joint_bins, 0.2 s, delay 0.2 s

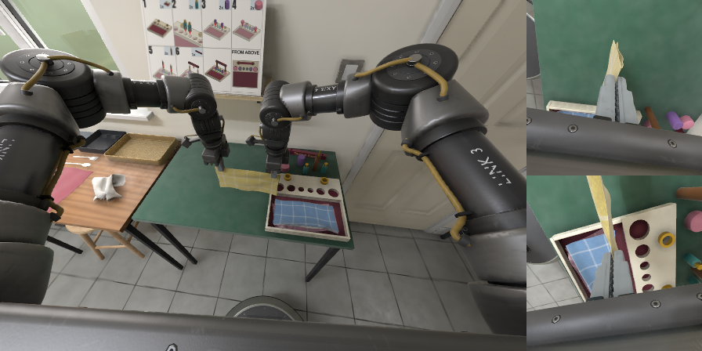R joints 105 -2 -114 80 -68 14 89, 559 -14 967, 7 -1 -100, 99 -10 7, 2. L joints 104 21 -113 90 -70 9 62, 583 187 968, 7 -1 -100, 99 -10 7, 2. Torso joints 754. Base. Head 3 49. Camera 128 4 1447, 66 3 -75, 5 -100 0

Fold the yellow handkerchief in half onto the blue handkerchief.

129 141 127 140 129 120 126 0 127 117 131 123 128 125 133 0 128 128 128 128 128 128
